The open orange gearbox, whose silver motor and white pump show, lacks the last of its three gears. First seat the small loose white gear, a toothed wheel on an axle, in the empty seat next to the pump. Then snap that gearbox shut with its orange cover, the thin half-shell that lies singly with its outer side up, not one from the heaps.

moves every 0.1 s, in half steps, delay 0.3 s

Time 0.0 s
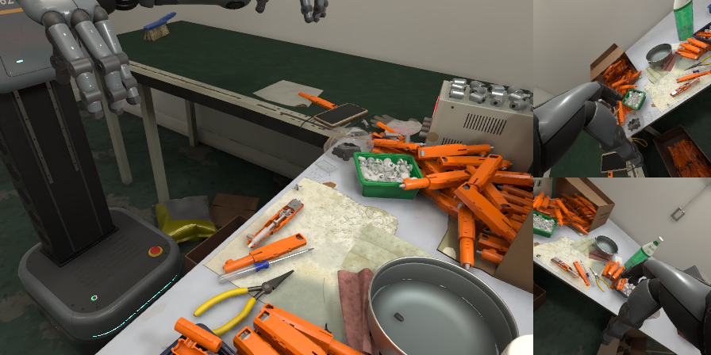C535 R449538351499600501582501442096t517487622i529606624m506607625r482607621e354533337 L509532438500600500418500558096t517513622i529394623m506393625r482393621e477535527

hold
Lm500502500
Lm500519499r501511502
Lm500544486r504542495
Li500501500m500555464r505563468
Lm500542457r504552450
Lr501525456
Lm500505486
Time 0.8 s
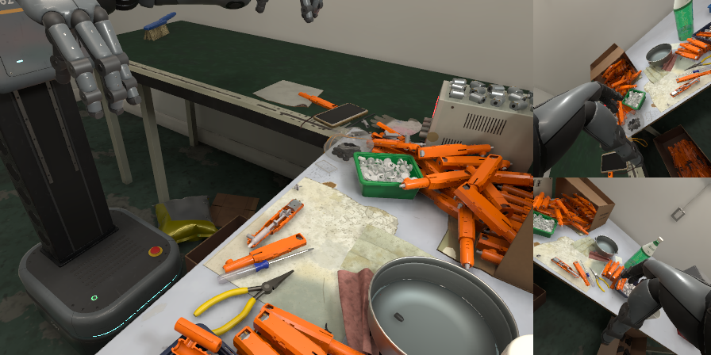C535 R449538351499600501582501442096t517487622i529606624m506607625r482607621e354533337 L509532438500600500418500558080t517513622i529394624m506437610r486436615e477535527

Lm500502493r500501493
Li500501501m500500495r500499495
L499514491500490500500t500494502i499511502
L499536477501476498500t500489502i499517500
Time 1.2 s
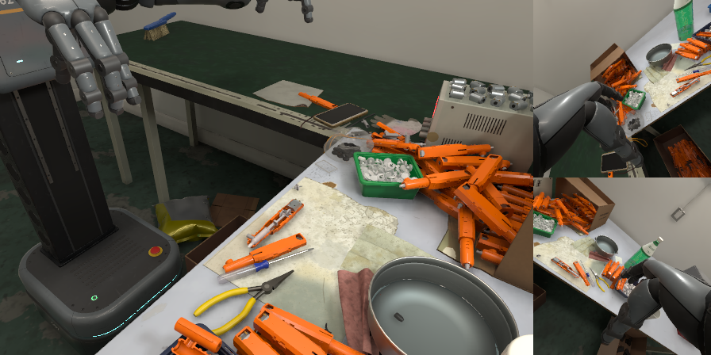C535 R449538351499600501582501442096t517487622i529606624m506607625r482607621e354533337 L509532438500600500418500558071t517513622i529395624m506456578r487461571e477535527

L499552466499466497500t500488502
L498556463499464497500t500489499i499510492
L497554465499464497500t500491494i500510486
L497554465499464497500t500490490i499510486e510500465
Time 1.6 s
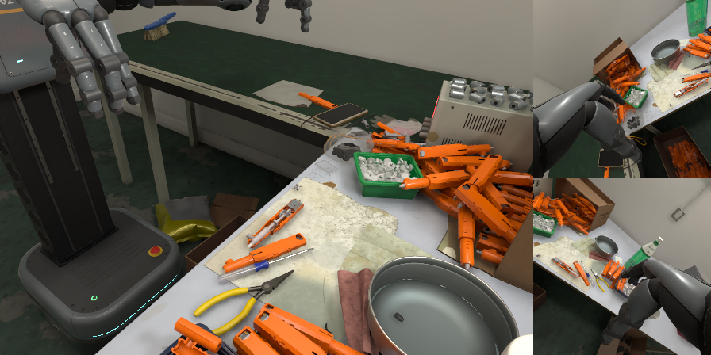C535 R449538351499600501582501442096t517487622i529606624m506607625r482607621e354533337 L509539434501600500410501544053t517503624i527411624m506456575r487460567e478537524

L497554465501464496500t500488485i499510491e510492463
L498554468501464496500t500489488i499509497e510488463
L497554465499466497500t500490493i500504500e509488461
L499552466499464497500t500497500i500501500e508482456
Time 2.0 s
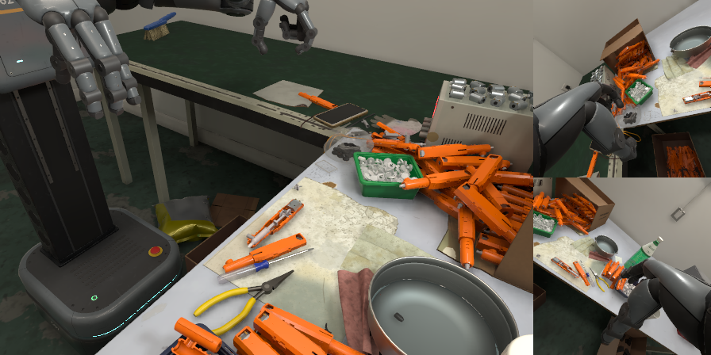C535 R449538351499600500582501442096t517487622i529606624m506607625r482607621e354533337 L508551426503600500402503518032t517489614i527424609m506456575r487460567e480538516

L499552466499464497500t500495499i499507498m500500498r500500498e508478452
L497554465499464497500t500499500i500502500m500501500r500500499e506480445
L497554465498464499500t500497499m500500501e503484440
L497552465499464497500t501492498i500506498m500500499r500500499e500488439
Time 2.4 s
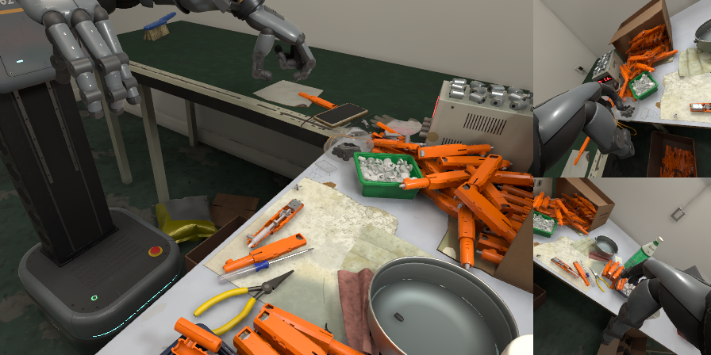C535 R449538351499600500582501442096t517487622i529606624m506607625r482607621e354533337 L508563418505600501401505490021t517481609i526430609m506456575r487460567e482534506

L497554465499466497500t500498500i500499501m500499500r500500501e497486440
L497554465499466497500i500498501e494486437
L499552466499464497500m500500501e490492431
L499550466499464497500e486488430
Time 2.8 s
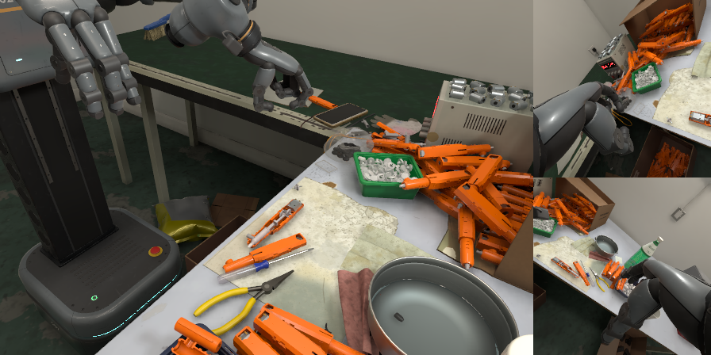C535 R449538351499600500582501442096t517487622i529606624m506607625r482607621e354533337 L507575410506600502407506464012t518475607i526435608m506456574r487460566e483531492

L500552470499472497500e484490440
L503550473498482499500e486504449
L506548477498490499500
L508552484500496500500
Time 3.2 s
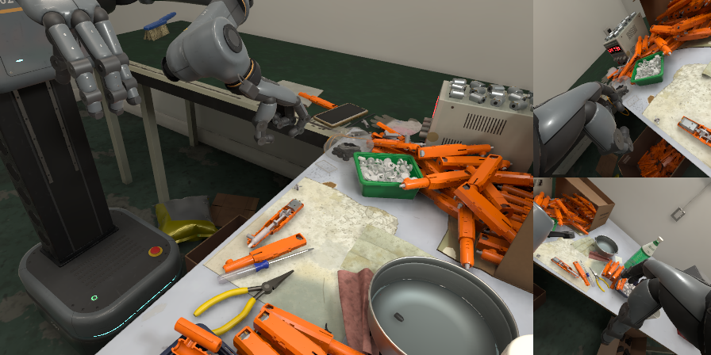C535 R449539351499600501582501442096t517487622i529606624m506607625r482607621e354534337 L507587403507600503419508441017t517477608i526430609m506456575r487460567e480529477

L510552484
L510550484
L506536489
L502514494
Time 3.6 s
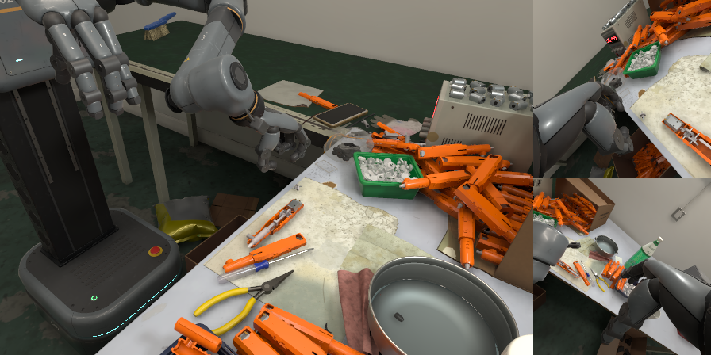C535 R449538351499600501582501442096t517487622i529606623m506607625r482607621e354533337 L509597399507600504422508437017t517477608i526430609m506456575r487460567e477532472

hold
hold
L504500501
L516502501499504504500
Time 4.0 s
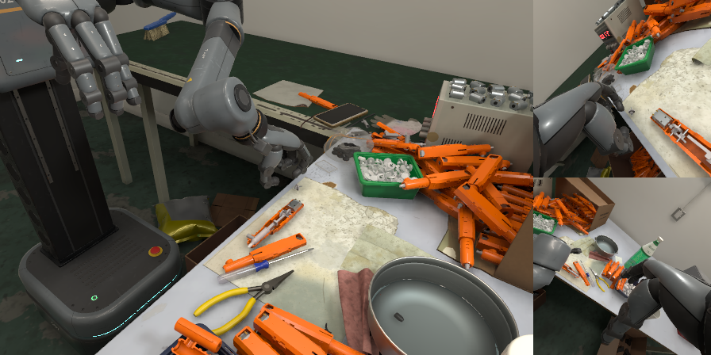C535 R449538351499600501582501442096t517487622i529606623m506607625r482607621e354533337 L510603397507600503422508438017t517477608i526430609m506456575r487460567e475536468

L528506503496508507500
L528508503496508507500
L520510503498506506500
L513512500499502504500
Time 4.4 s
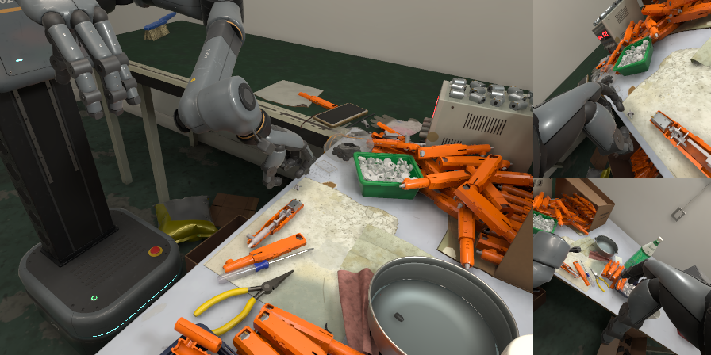C535 R449538351499600501582501442096t517487622i529606624m506607625r482607621e354533337 L513604397505600502420505440017t517477608i526430609m506456575r487460567e476536470

L506514500
L502510501
L500504500
hold
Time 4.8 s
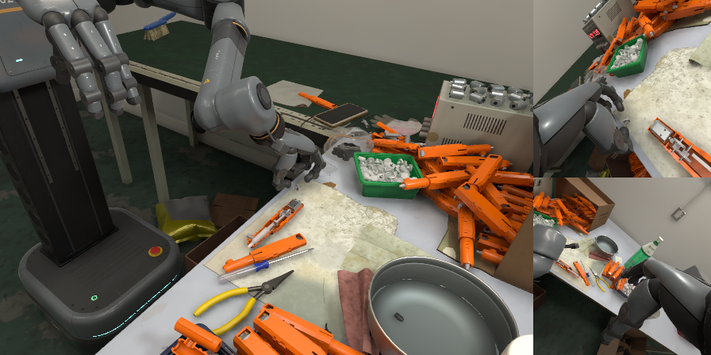C535 R449538351499600501582501442096t517487622i529606623m506607625r482607621e354533337 L516606398501600501419501442017t517477608i526430609m506456575r487460567e476538470

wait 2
L500502500
L500504500
L500506500
L500506500
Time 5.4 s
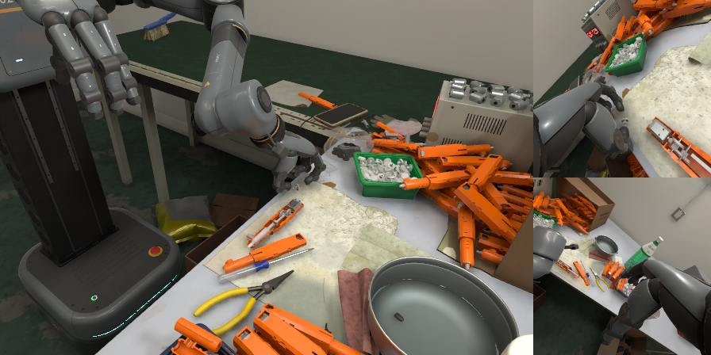C535 R449538351499600501582501442096t517487622i529606623m506607625r482607621e354533337 L516607398501600501419502442017t517477608i526430609m506456575r487460567e476538470

L500506500
L500506500
L500506500
L500506500
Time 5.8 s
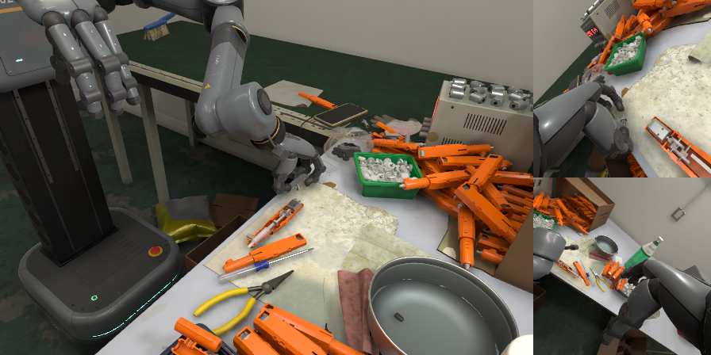C535 R449538351499600501582501442096t517487622i529606624m506607625r482607621e354533337 L516608398501600501419502442017t517477608i526430609m506456575r487460567e476539470

L500500500
hold
hold
hold
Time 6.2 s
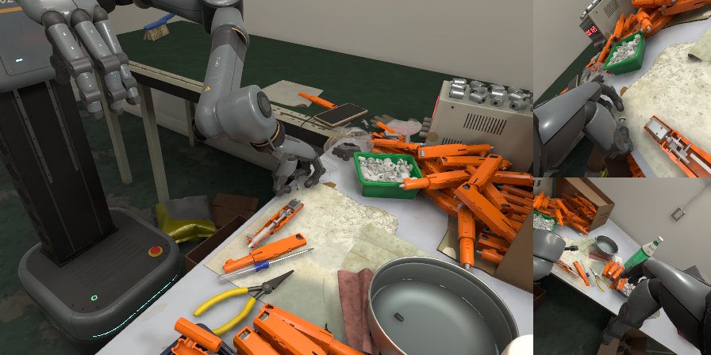C535 R449538351499600501582501442096t517487622i529606624m506607625r482607621e354533337 L516609398501600500419501442017t517477608i526430609m506456575r487460567e476539469

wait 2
Lt500499500i500501500
Lt500495500i500505500
hold
Li500505500
Lt500498500i500505500
Li500505500
Li500501500
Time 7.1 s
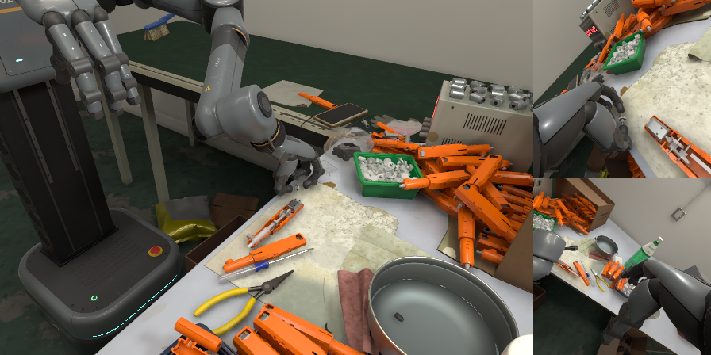C535 R449538351499600501582501442096t517487622i529606623m506607625r482607621e354533337 L516609398501600500419501442010t517473608i526435609m506456575r487460567e476539469

Lt500500499i500502498m500500499r500500499
Lt500499499i500502498m500500497r500500497
Lt500498499i499504499
Li500503499m500500497r500500497
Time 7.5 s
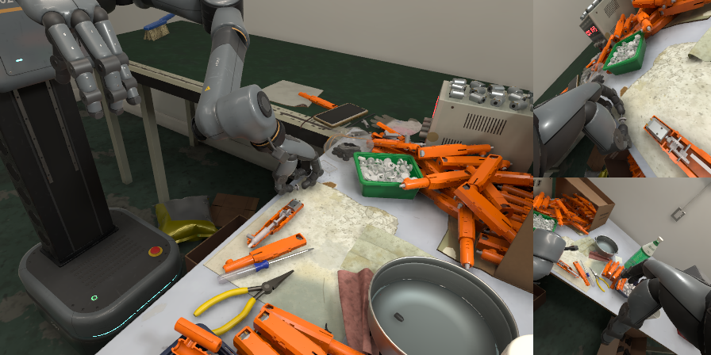C535 R449538351499600501582501442096t517487622i529606624m506607625r482607621e354533337 L516609398501600500419501442009t517473608i525438609m506456575r487460567e476539469

Lt500498500i500503500m500500497r500500497
Lt500498501i500501501m500500503r500500503
hold
Lt500505500i501490501
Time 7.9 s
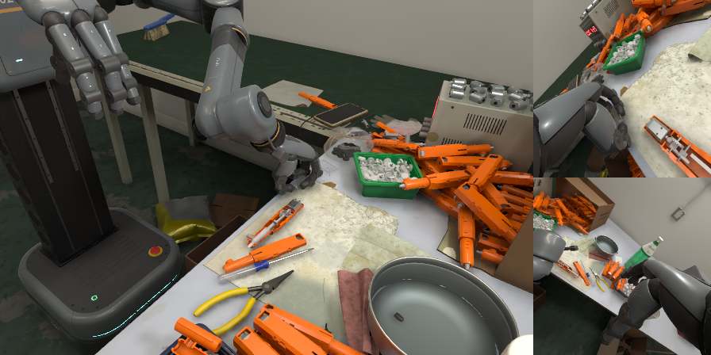C535 R449538351499600501582501442096t517487622i529606623m506607625r482607621e354533337 L516609398501600500419501442005t517471607i525442608m506456571r487460563e476539469

Lt500506500
hold
Lt500502500
hold
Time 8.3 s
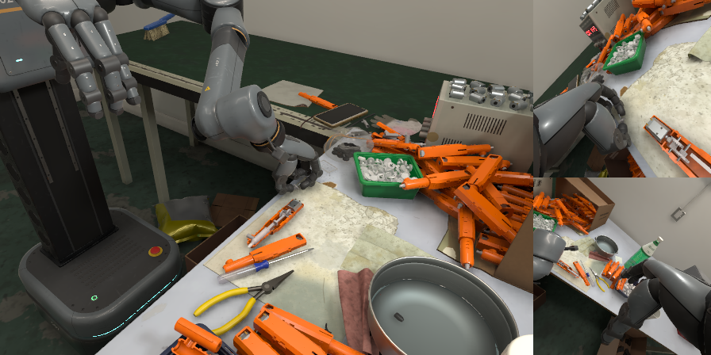C535 R449538351499600501582501442096t517487622i529606623m506607625r482607621e354533337 L516609398501600500419501442011t517473607i526435609m506456575r487460567e476539469

hold
hold
hold
L499494502
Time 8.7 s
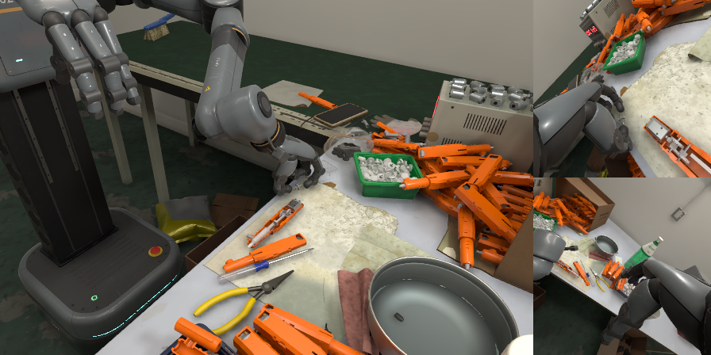C535 R449538351499600501582501442096t517487622i529606623m506607625r482607621e354533337 L516609398501600500419501442014t517475607i526432609m506456575r487460567e476539469

L497486501
L496482499
L493484496500496500500
L487490494500492500500
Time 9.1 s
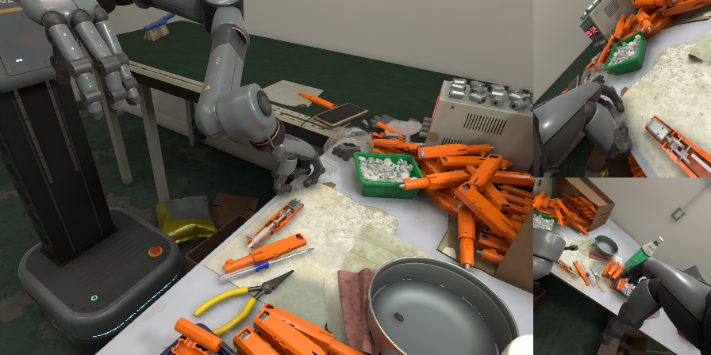C535 R449538351499600501582501442096t517487622i529606623m506607625r482607621e354533337 L516608398502600500419502442014t517475607i526432609m506456575r487460567e476539470

L482494492500490500500
L485496495
L494498498501498498500
hold
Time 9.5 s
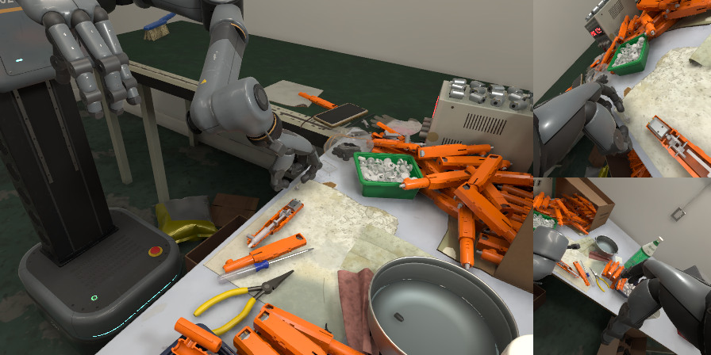C535 R449538351499600501582501442096t517487622i529606624m506607625r482607621e354533337 L513605396502600500422501438014t517475607i526432609m506456575r487460567e475538468

hold
hold
L502502501
L503506499
L504506499
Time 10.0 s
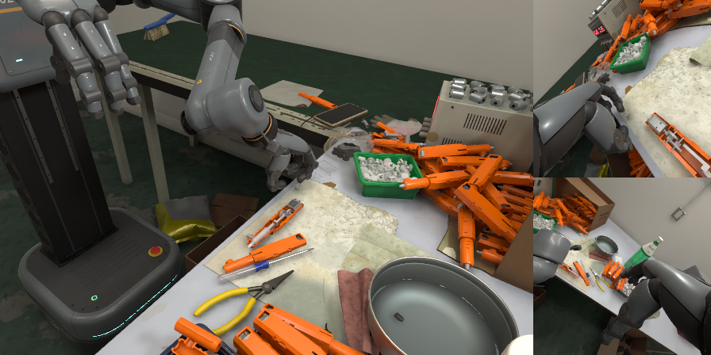C535 R449538351499600501582501442096t517487622i529606623m506607625r482607621e354533337 L513605396502600501422502437014t517475607i526432609m506456575r487460567e475538468

L504506501
L502504501
L502504501
L502504501
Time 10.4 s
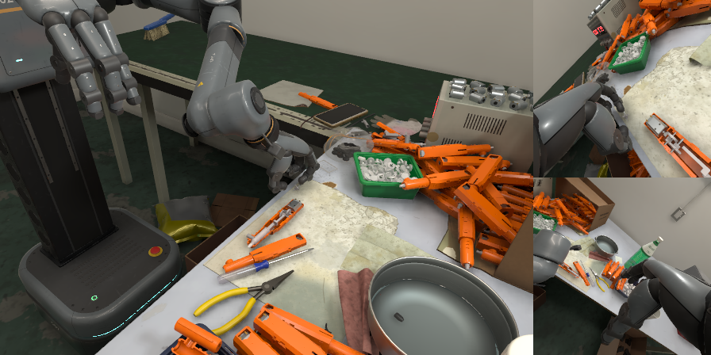C535 R449538351499600501582501442096t517487622i529606623m506607625r482607621e354533337 L513606396502600501422502437014t517475607i526432609m506456575r487460567e475539467

L502504501
L502504501
hold
L501502503
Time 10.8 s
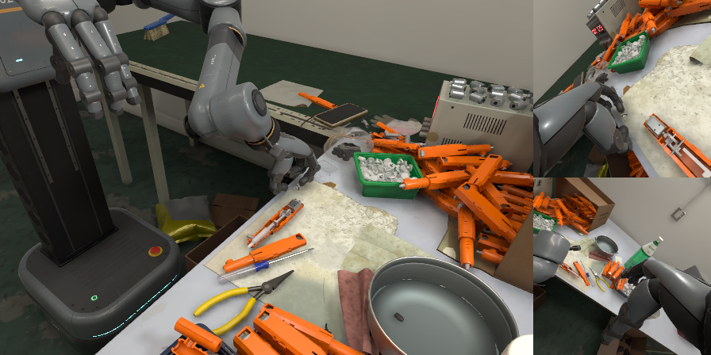C535 R449538351499600501582501442096t517487622i529606623m506607625r482607621e354533337 L514607396502600501422502437014t517475607i526432609m506456575r487460567e475539467

hold
L500500500
hold
hold
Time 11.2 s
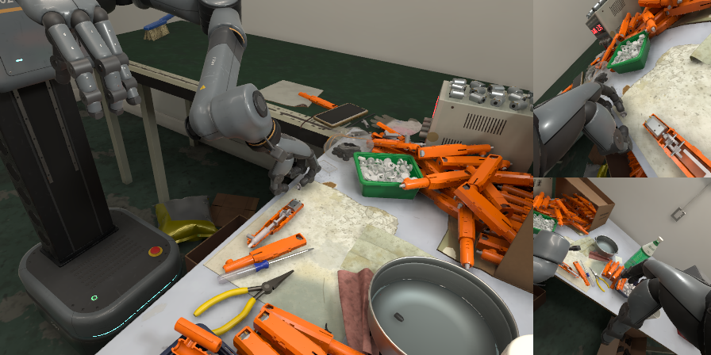C535 R449538351499600501582501442096t517487622i529606623m506607625r482607621e354533337 L514607397502600501422502437014t517475607i526432609m506456575r487460567e475539468

hold
L500498500
hold
L500498500
